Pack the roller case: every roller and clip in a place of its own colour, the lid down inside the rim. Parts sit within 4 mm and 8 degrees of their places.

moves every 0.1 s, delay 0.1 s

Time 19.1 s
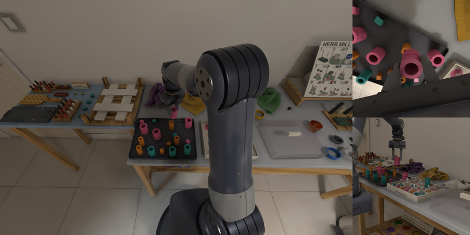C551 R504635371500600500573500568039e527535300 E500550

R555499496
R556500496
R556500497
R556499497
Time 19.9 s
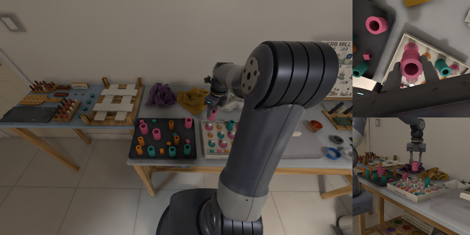C551 R552635368500600501573500568039e545533296 E500550

R555500497
R556501496
R552504496
R548505497
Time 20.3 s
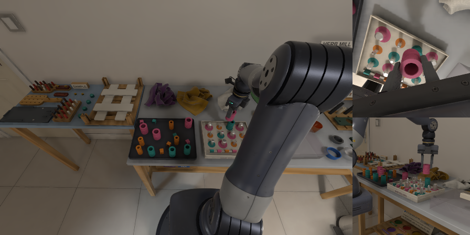C551 R575636367500600501573500568039e553534298 E500550

R535505498
R521505499
R509503499
R503500499500500500500
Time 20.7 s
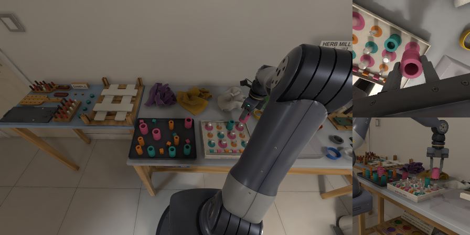C551 R589638366500600500573500568039e558536300 E500550

R500499499
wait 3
R499499500
hold
R499500499
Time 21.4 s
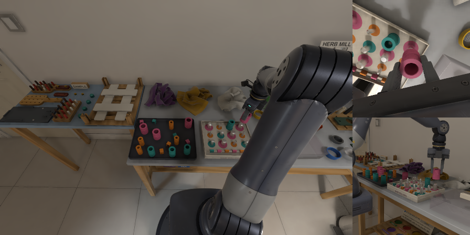C551 R589638366500600500573500568039e558536300 E500550

hold
hold
hold
R501507499
R501516499
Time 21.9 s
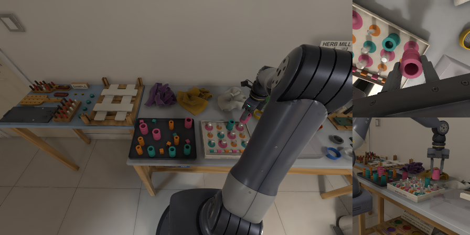C551 R588639366500600501573500568039e558537301 E500550

R500521499
R500520499
R500519499
R500518500
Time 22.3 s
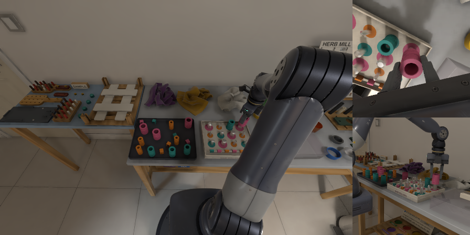C551 R589647366500600500573500568039e560539305 E500550

R500516500
R500512499
R500507499
hold
